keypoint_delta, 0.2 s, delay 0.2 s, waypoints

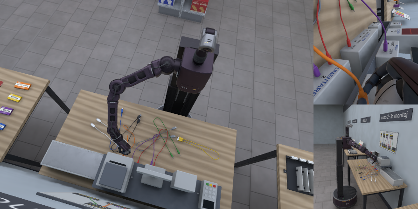R -140 1247 224, -17 73 -66, 97 0 -24, 3, tips 15 26 91, 16 46 92, 6 38 53, -9 36 47, -18 35 43. Base. Camera 2210, 5 90 43, 100 -6 0

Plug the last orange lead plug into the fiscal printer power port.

R495498486502500499494500501t502522485i506476477r500500500l501499500 B501500500
